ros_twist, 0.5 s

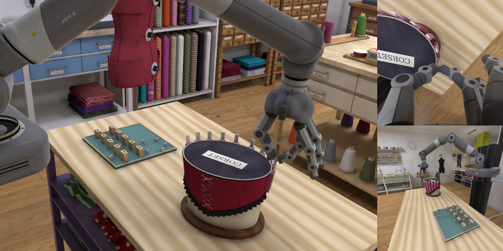R 603 -382 1019, -2 6 -100, 36 -93 -7, 2, tips 0 -17 175, 30 96 175, 0 9 177, -30 95 176. Base. Camera -201 -898 1520, 63 65 -42, 73 -68 4

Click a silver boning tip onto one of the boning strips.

twist: {linear: {x: 0.000, y: 0.000, z: -0.022}, angular: {x: -0.02, y: 0.02, z: 0.02}}
gripper: {position: 0.000}
thumb: {thumb_x: 0.000, thumb_y: 0.000, thumb_z: 0.000}
index: {index_x: 0.000, index_y: 0.000, index_z: 0.000}
middle: {middle_x: 0.000, middle_y: 0.000, middle_z: 0.000}
ring: {ring_x: 0.000, ring_y: 0.000, ring_z: 0.000}
cmd_vel: {linear: {x: 0.000, y: 0.000}, angular: {z: 0.000}}
